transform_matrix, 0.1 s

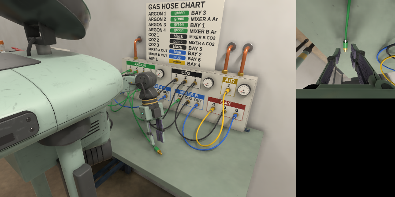R 483 -76 58, -12 -29 -95, 93 -37 0, 30. Base. Camera -30 -421 519, 73 55 -41, 60 -80 -1
matrix: 0.351 0.929 -0.117 0.483 0.882 -0.370 -0.293 -0.076 -0.315 0.000 -0.949 0.058; gripper: 0.030
base: 0.000 0.000 0.000

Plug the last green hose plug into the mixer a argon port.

matrix: 0.362 0.925 -0.119 0.484 0.878 -0.381 -0.290 -0.074 -0.314 0.001 -0.950 0.031
